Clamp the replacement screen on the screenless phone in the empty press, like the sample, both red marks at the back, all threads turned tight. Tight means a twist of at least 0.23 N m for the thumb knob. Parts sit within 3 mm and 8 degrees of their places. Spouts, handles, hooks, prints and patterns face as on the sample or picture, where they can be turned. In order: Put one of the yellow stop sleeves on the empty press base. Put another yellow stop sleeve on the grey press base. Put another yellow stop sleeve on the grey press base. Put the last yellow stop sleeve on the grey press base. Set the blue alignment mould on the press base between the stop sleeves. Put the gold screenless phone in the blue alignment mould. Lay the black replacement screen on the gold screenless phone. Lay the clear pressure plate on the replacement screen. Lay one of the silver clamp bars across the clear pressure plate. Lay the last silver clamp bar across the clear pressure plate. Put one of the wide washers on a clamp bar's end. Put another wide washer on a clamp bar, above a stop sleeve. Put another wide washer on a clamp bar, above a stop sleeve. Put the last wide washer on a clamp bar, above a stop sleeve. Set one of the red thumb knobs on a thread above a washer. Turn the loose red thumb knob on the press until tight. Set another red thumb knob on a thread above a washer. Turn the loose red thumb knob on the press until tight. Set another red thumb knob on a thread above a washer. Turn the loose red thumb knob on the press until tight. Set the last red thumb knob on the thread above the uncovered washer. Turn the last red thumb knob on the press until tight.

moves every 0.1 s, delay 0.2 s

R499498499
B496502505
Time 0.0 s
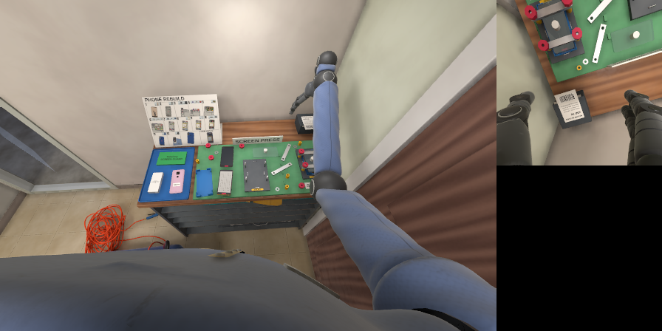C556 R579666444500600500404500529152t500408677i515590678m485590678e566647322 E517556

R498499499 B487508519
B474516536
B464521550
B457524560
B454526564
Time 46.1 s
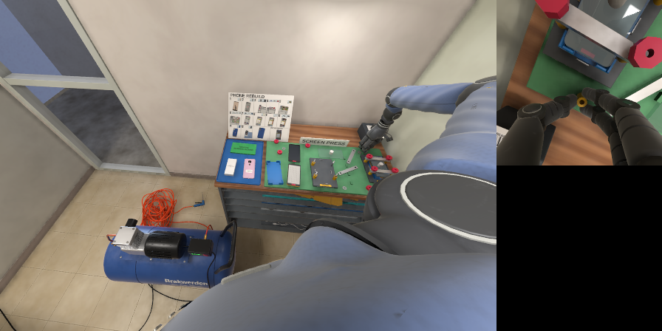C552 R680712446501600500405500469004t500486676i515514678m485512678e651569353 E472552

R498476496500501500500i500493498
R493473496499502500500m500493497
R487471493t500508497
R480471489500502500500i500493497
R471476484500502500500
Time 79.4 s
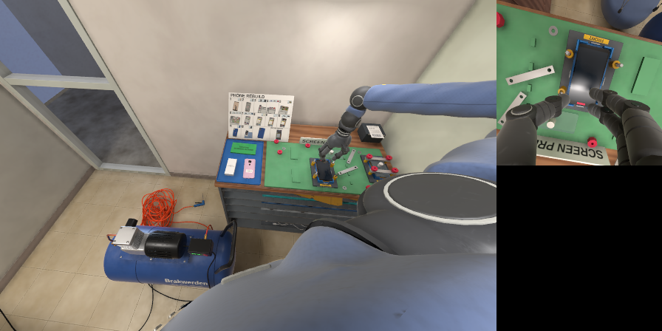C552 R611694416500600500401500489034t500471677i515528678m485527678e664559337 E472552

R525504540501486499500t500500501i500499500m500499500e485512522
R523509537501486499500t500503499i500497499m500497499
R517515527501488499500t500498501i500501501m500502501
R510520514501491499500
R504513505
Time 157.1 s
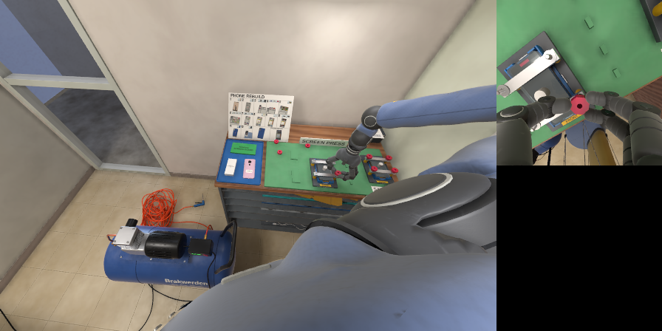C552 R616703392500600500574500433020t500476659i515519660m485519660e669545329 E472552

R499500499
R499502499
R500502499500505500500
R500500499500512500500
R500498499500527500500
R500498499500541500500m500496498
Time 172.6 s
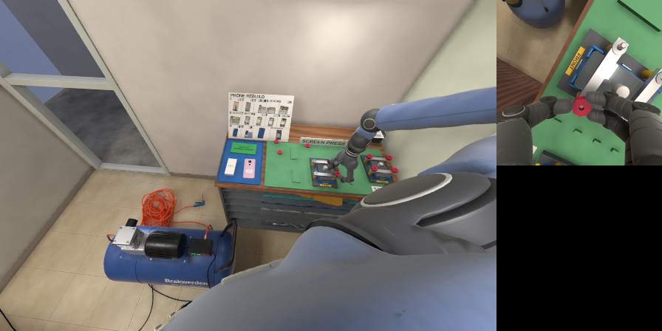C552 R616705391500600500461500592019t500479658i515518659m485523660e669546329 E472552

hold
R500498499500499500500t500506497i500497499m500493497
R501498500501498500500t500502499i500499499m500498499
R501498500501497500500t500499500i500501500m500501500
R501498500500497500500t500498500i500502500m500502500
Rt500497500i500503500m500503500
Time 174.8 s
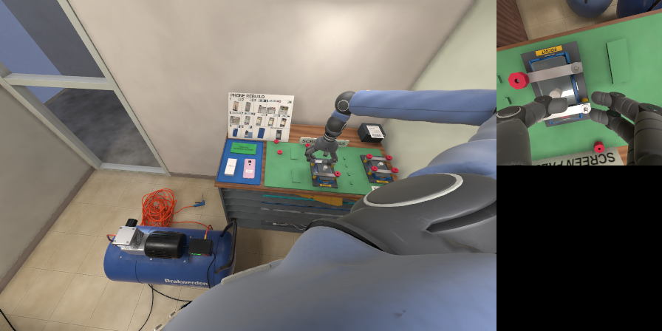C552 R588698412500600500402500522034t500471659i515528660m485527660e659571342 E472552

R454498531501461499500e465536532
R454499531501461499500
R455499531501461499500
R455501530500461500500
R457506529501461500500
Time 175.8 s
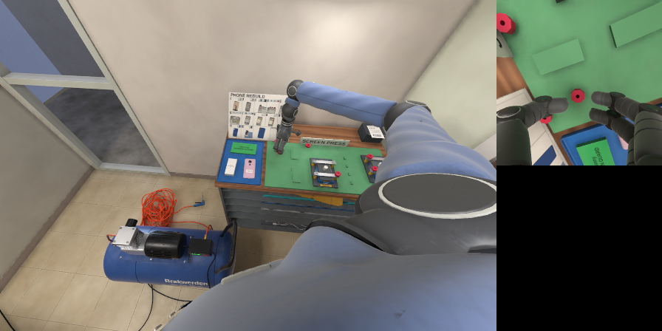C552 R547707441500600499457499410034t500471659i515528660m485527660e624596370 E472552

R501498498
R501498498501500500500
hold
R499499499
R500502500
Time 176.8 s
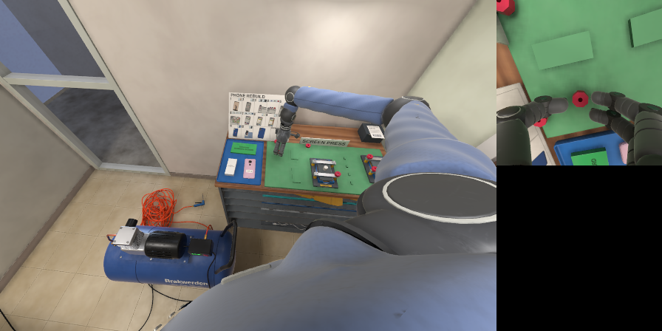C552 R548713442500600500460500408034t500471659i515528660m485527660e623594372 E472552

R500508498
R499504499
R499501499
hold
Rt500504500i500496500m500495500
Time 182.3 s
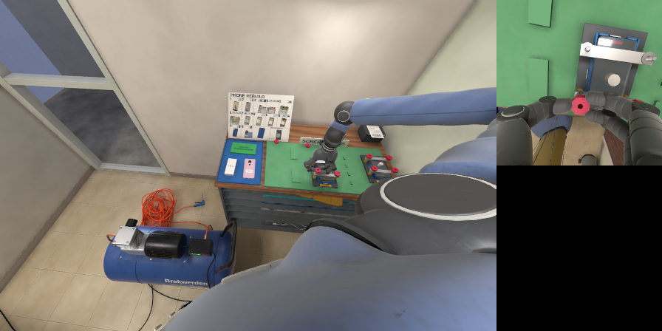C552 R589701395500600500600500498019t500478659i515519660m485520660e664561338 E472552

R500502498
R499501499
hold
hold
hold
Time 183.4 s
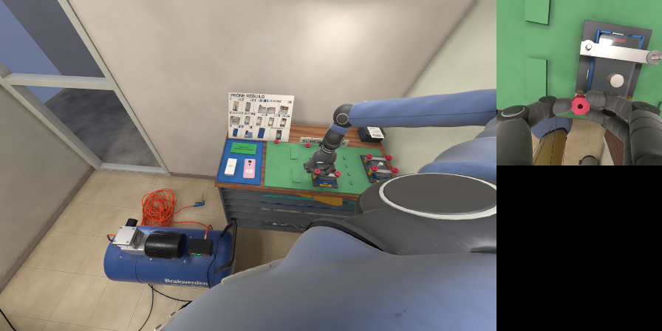C552 R589704395500600500600500493019t500478659i515518659m485520660e663562339 E472552

R500498499500548500500
R500498499500549500500
R500498499500549500500
R500498499500549500500
R500498499500548500500
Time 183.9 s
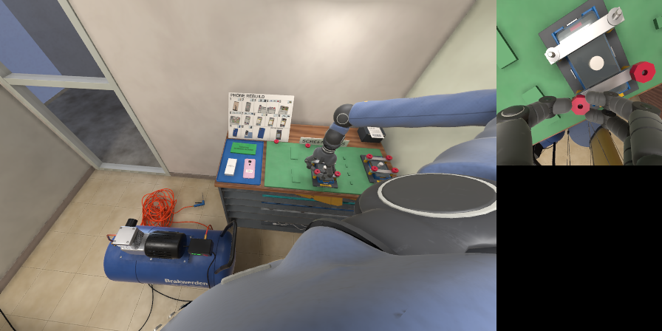C552 R590704395500600500566500425019t500478659i515519659m485520660e663562338 E472552

R500498499500548499500
R500498499500546499500
R499498499500537500500
R499498499500525500500t500504498i500496498m500497498
R499498499500514500500t500501500i500499500m500499500
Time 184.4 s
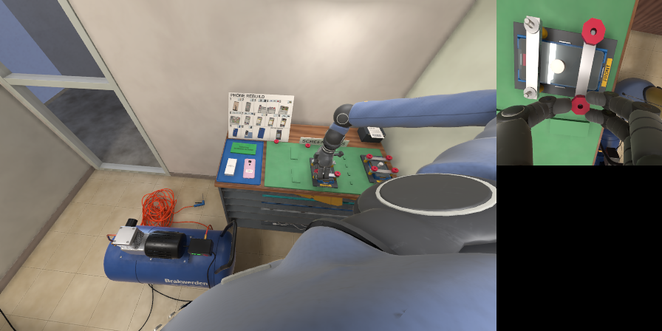C552 R590704395500600500485500401019t500478659i515519659m485520660e663562338 E472552

R499498499500507500500t500499500i500501500m500501500
R499498499500504500500t500498500i500502500m500502500
R499497499t500496500i500503500m500503500
R499492499500501500500t500496500i500504500m500504500
R499488498
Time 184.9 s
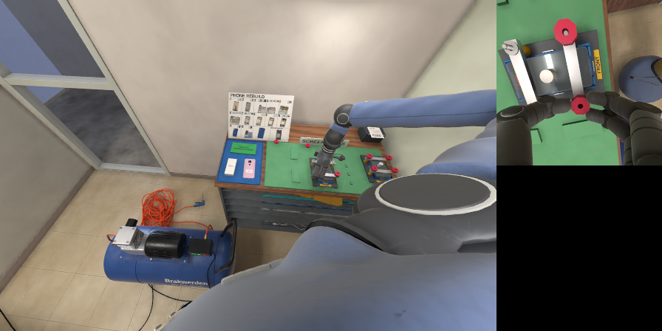C552 R590704395500600500465500406023t500476659i515521660m485522661e663562338 E472552

R499488496t500499500i500502499
R498491493i500502500
R496495490
R495499488m500500499
R497502491
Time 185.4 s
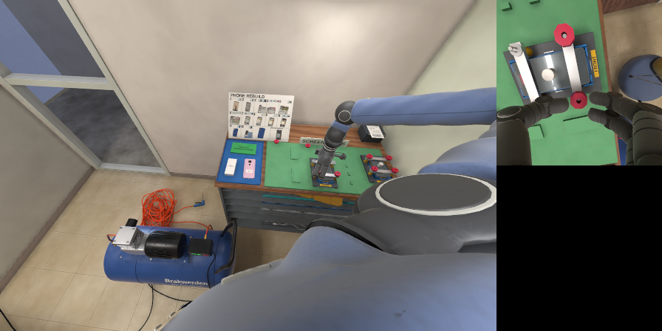C552 R589700393500600500464500407030t500472659i515525660m485525661e664560337 E472552

R499503496
R500502499
hold
hold
hold
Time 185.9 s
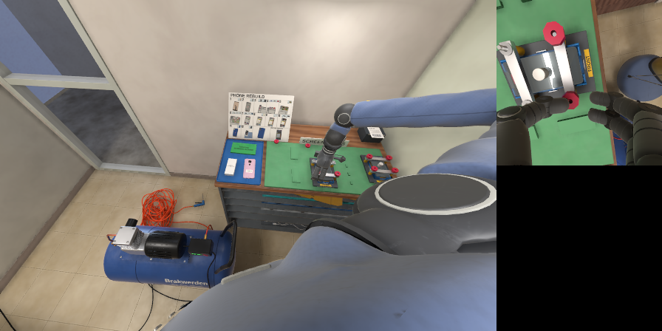C552 R588701391500600500464500407030t500473658i515525660m485525660e664561337 E472552

R504500495
R509501489
R506501484
R496501481t500500501
R485501487
R479502497
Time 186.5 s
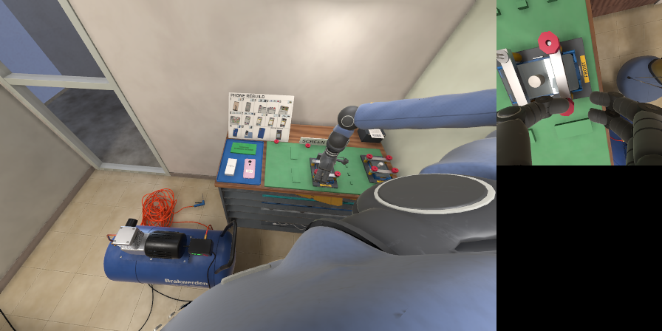C552 R590701386500600500464500407030t500473658i515525660m485525660e666558335 E472552

R482502508
R491502517
R503501517t500498502
R514501511t500497503
R519501499t500496504
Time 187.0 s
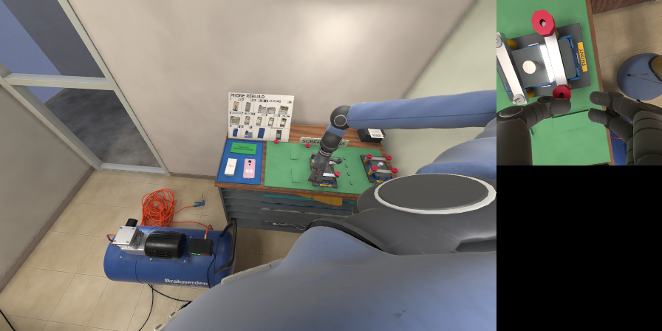C552 R585702391500600500464500407026t500476657i515525660m485525660e663563339 E472552

R517502487t500495504
R507502480t500495504
R496502479t500495504
R486503486
R480503496
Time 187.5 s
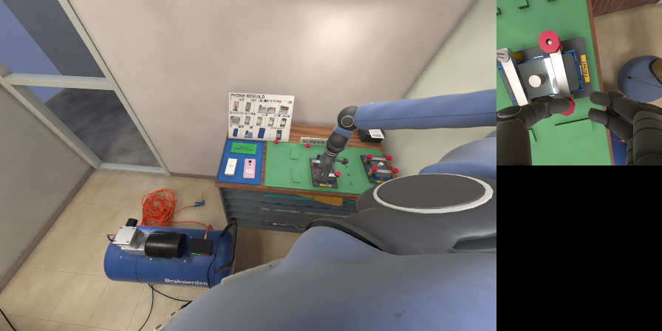C552 R590701387500600501464501407032t500471659i515525660m485525660e666558335 E472552

R482503507t500500502
R491503515499500500500t500500502
R502502516t500499502
R513502511t500497503
R518501500t500496504
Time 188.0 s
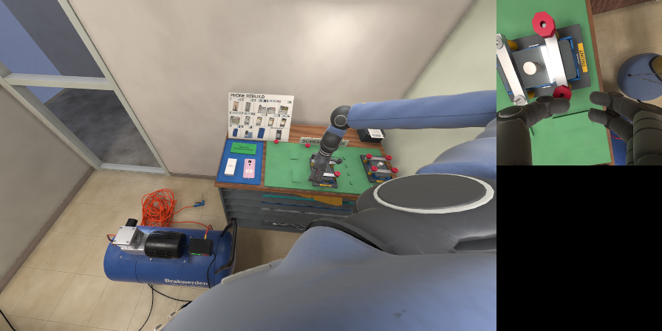C552 R585702391500600501464501407028t500475658i515525660m485525660e663563339 E472552

R517501488
R508502481
R496502479t500496503
R485503485
R479503496t500499502
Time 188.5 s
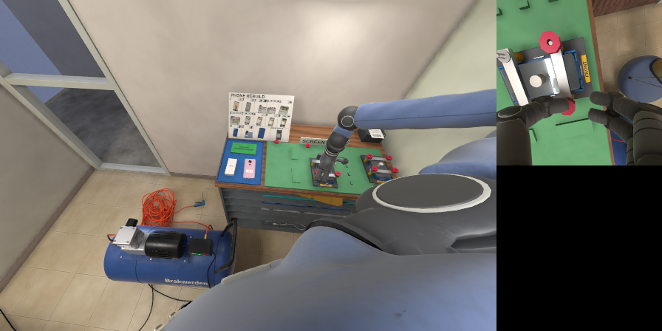C552 R590701387500600501464501407032t500471659i515525660m485525660e666558335 E472552

R483503507t500501502
R491502516
R502502517t500499502
R513502511
R518501499
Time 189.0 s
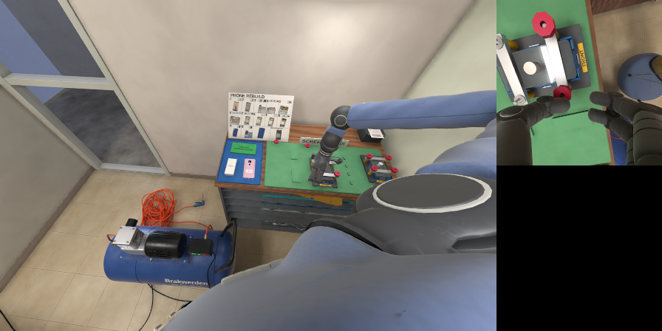C552 R585702391500600501464501407027t500475658i515525660m485525660e663563339 E472552

R517501487t500495503
R508502481
R496502479
R485502485t500498502
R480503496
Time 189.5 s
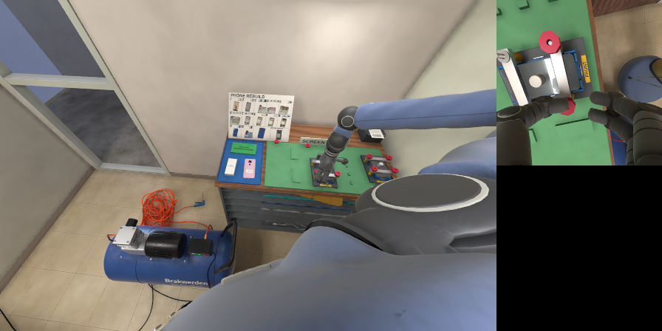C552 R590701387500600501464501407032t500471659i515525660m485525660e666558335 E472552

R483503508t500500501
R491502516t500500501
R502502516t500499502
R513502511
R518501500
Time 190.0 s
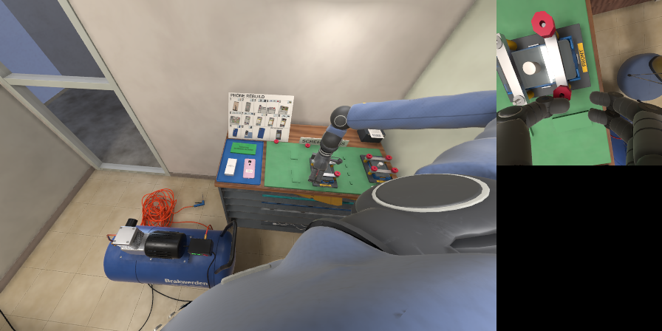C552 R585702391500600500464501407028t500475658i515525660m485525660e663563339 E472552

R517501488t500496503
R508502481t500496503
R496502479t500496503
R485502486
R479503497
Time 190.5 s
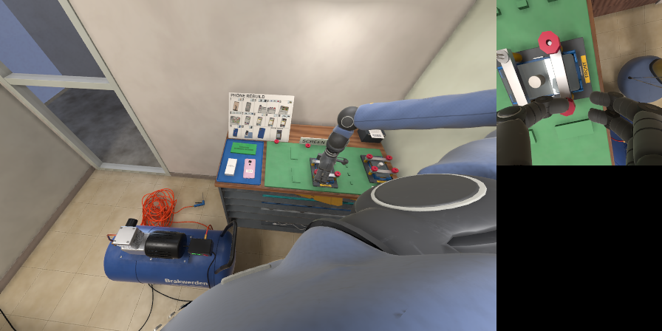C552 R590702387500600501464501407032t500471659i515525660m485525660e666558335 E472552

R482503507t500501502
R491502516t500501502
R503502516t500500502
R514502511
R518501499
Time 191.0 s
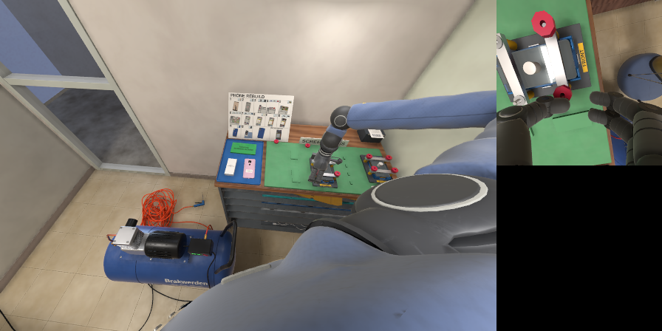C552 R585702391500600501464501407028t500475658i515525660m485525660e663563339 E472552

R517501487t500496503
R507502481t500496503
R496502479
R485502485t500498502
R479503496
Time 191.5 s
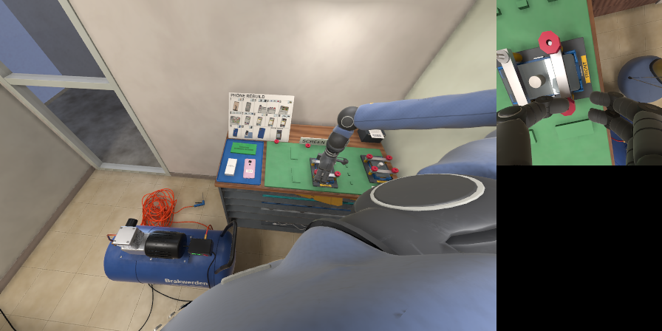C552 R590702387500600501464501407031t500471659i515525660m485525660e666558335 E472552

R482503508
R491502516
R502502515t500499502
R512502508
R514501501t500496503
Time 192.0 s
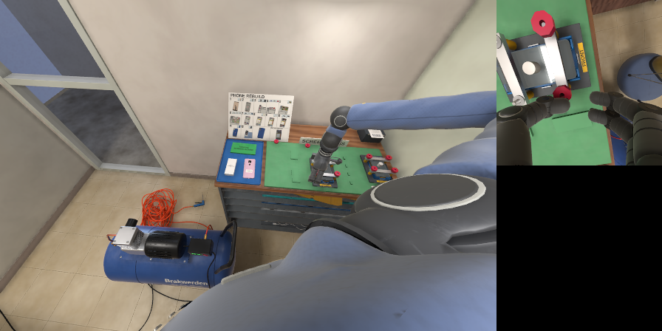C552 R585702391500600500464501407028t500475658i515525660m485525660e663563339 E472552

R509501498t500495503
Rt500495503
Rt500495503
R499499499500500500500t500495503
R500497499
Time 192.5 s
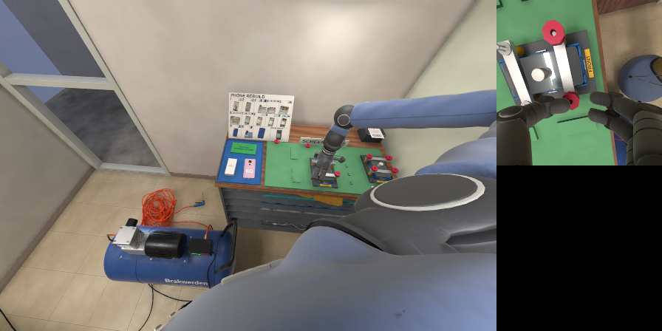C552 R589702391500600501464501407028t500474658i515525660m485525660e664561337 E472552

R501496499t500495503
R502497502
R502497507t500498501i500501500m500501500
R503499509t500499500
R503503507t500501498
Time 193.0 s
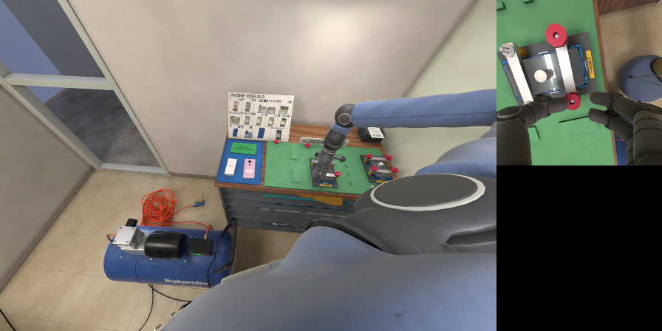C552 R589701393500600501465501407033t500469661i515525660m485526660e664561337 E472552

R501507503t500503498
R500510500t500503498
R499508499500501500500
hold
R499498498500500500500
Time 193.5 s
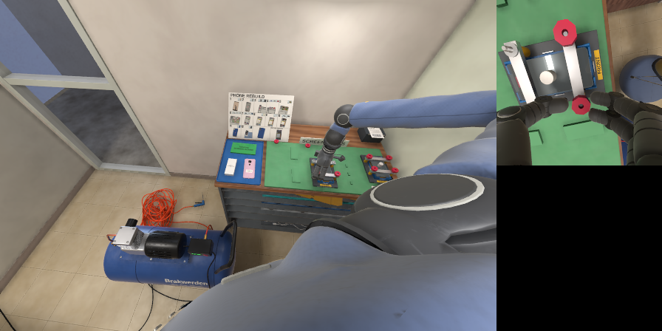C552 R590705395500600500464500407031t500472659i515526660m485526660e663563338 E472552

R500498498
hold
R499498498500502500500
R499497498500505500500i500499500m500499500
R499498498500505500500t500509500i500491500m500491500
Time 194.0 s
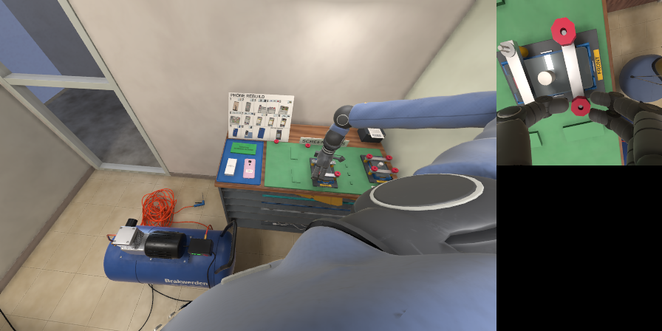C552 R590705395500600500463500407031t500472659i515526660m485526660e663563338 E472552

Rt500501500i500499500m500499500
Rt500503499i500498499m500498499
Rt500497500i500495500m500499500
Ri500495500m500500501
Ri500495500m500501500
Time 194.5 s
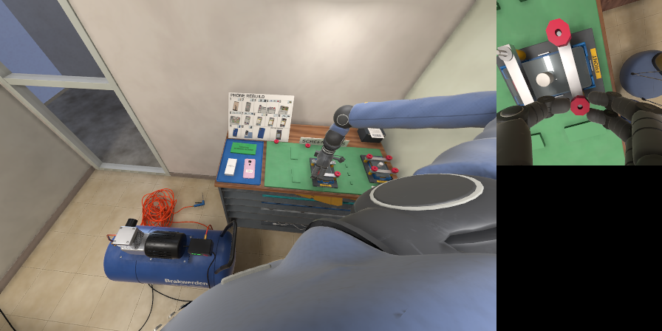C552 R590705395500600500459500409024t500475658i515521660m485522660e663563338 E472552

Rt500502499i500500499m500499499
Rt500505499i500499499m500497499
Rt500507497i500497498m500495498
R499498499t500504498m500497499
Rt500504498m500497499
hold
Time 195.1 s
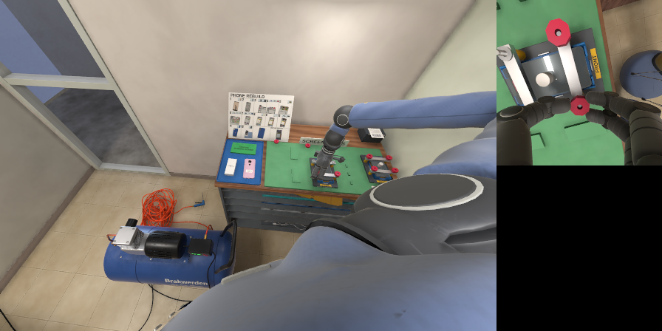C552 R590705395500600500459500409020t500477658i515519660m485521659e663563338 E472552

Rt500504499i500496499
Rm500496499
hold
Rt500505498
hold
R499498499i500496498
hold
R498498499
Ri500495498
Rt500506497m500496498
R499498499501505500500t500507497i500494497m500495498
R499498499501521500500t500509496i500493497m500493497
R499498498500536500500i500492496
R499498498500543500500t500510495m500492497
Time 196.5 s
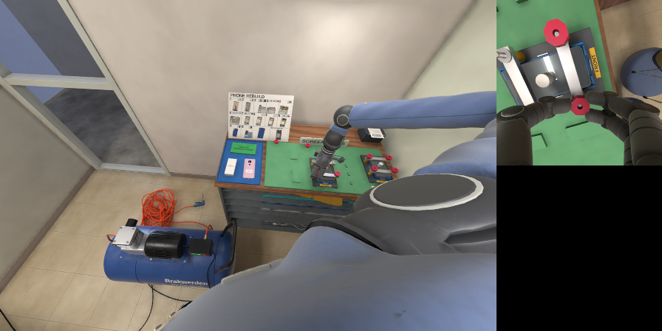C552 R590705395500600500447500415019t500477658i515518660m485520659e663563338 E472552

R499498498500544500500
R499498498500540500500
R499498498500536500500i500492497
R499498499500533500500
R499498499500533500500
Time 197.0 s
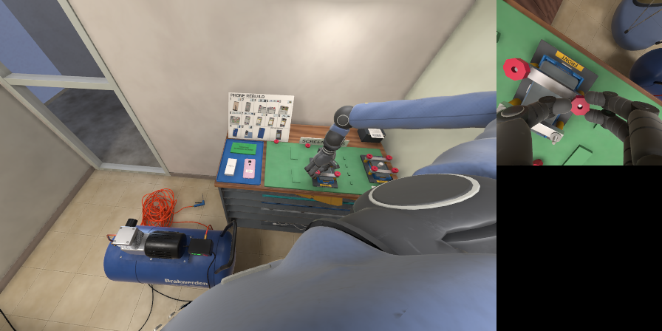C552 R590705394500600500404500473018t500478658i515517660m485519659e663563338 E472552

R499498498500533500500
R499498498500532500500
R499498499500524500500
R500498499500500500500
hold
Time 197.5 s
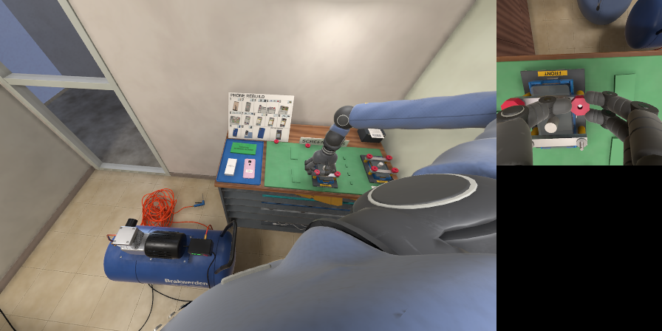C552 R590705394500600500404500527018t500477658i515517660m485519660e663563338 E472552

hold
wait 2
R499498498500501500500
R500498498500507500500
R500498498500512500500
R500498498500515499500
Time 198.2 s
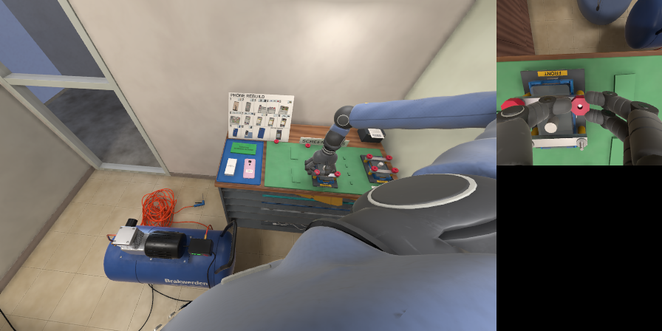C552 R590705394500600500403500523018t500478658i515517660m485519660e664563338 E472552

R500498498500515499500
R500498498500510500500
hold
hold
R500498499501499500500t500507497i500494498m500494498
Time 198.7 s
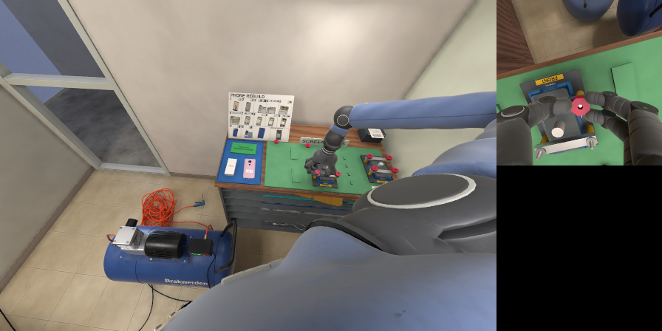C552 R590705394500600500408500540018t500478658i515517660m485520660e664563338 E472552

R500498499501497500500t500502499i500498499m500498499
R500498498500496500500t500499500i500501500m500501500
R500499498500497500500t500498500i500502500m500502500
Rt500497500i500503500m500503500
Rt500496500i500504500m500504500
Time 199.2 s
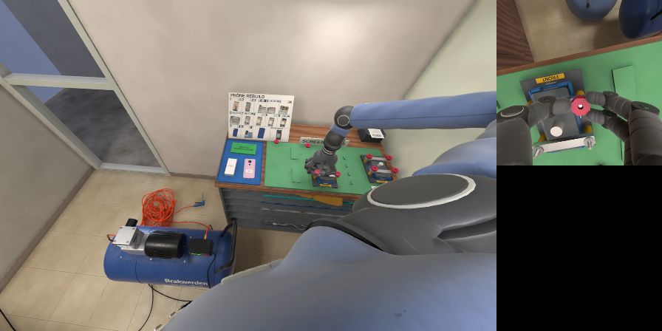C552 R590705394500600500406500535021t500476659i515519660m485522660e664563337 E472552

R499498499
Ri500503500m500503500
Rt500498500i500505500m500503500
R499493499i500505500m500502500
R499487500499500499500m500501500
